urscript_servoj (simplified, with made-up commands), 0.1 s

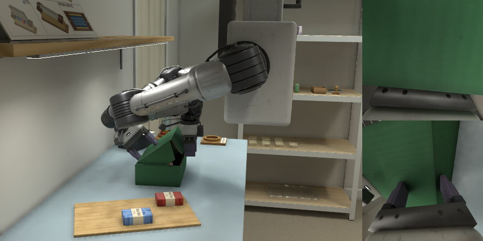R joints 71 34 -99 92 -70 99 -36, 397 -173 96, -71 -7 -70, 70 6 -71, 74. L joints 68 -14 -103 100 -110 86 123, 235 -189 98, -4 0 -100, 9 -100 0, 52. Torso joints 599. Base. Camera -11 1271 524, 19 -96 -21, -98 -19 2
right: servoj([1.2464, 0.5944, -1.7243, 1.6095, -1.2198, 1.7240, -0.6358])
right: rq_move(55)
left: servoj([1.1892, -0.2499, -1.7925, 1.7530, -1.9186, 1.5001, 2.1417])
left: rq_move(115)
set_torso([0.599])
set_base([0.000, 0.000, 0.0000])

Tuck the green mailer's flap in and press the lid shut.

right: servoj([1.2440, 0.6060, -1.7269, 1.6405, -1.2431, 1.7000, -0.6195])
right: rq_move(56)
left: servoj([1.2092, -0.2506, -1.8111, 1.7450, -1.9536, 1.5073, 2.1438])
set_base([0.000, 0.000, -0.0002])
